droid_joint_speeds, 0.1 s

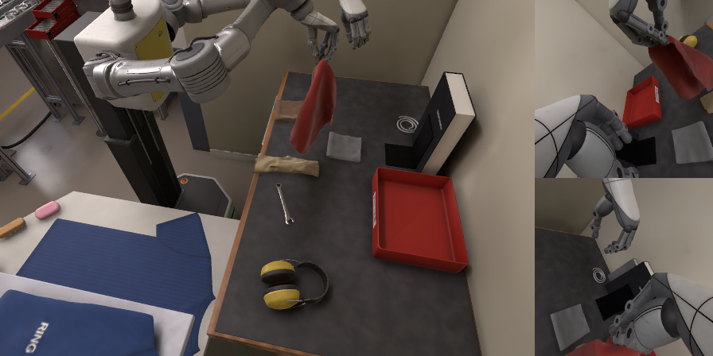R joints 103 45 -73 104 73 -81 51, 684 -24 1311, 12 -23 -97, 89 46 0, 0, tips 17 44 135, 27 51 135, 7 54 137, -11 49 130. L joints 77 48 -38 84 86 -73 -19, 783 165 1279, 26 -3 -97, -44 89 -14, 32, tips 15 -26 134, 25 -75 135, 6 -75 135, -11 -75 131. Torso joints 803. Base. Camera 689 -902 1820, -12 61 -78, 98 19 -1

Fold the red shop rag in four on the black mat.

[-0.05, 0.02, 0.10, -0.09, 0.10, 0.00, 0.29, 1.00, 0.000, 0.000, 0.000, 0.000, 0.000, 0.000, 0.000, 0.000, 0.000, 0.000, 0.000, 0.000, -0.14, 0.15, 0.03, 0.21, -0.06, 0.04, -0.03, 0.69, 0.000, 0.000, 0.000, 0.000, 0.000, 0.000, 0.000, 0.000, 0.000, 0.000, 0.000, 0.000, 0.000, 0.000, 0.000, 0.00]
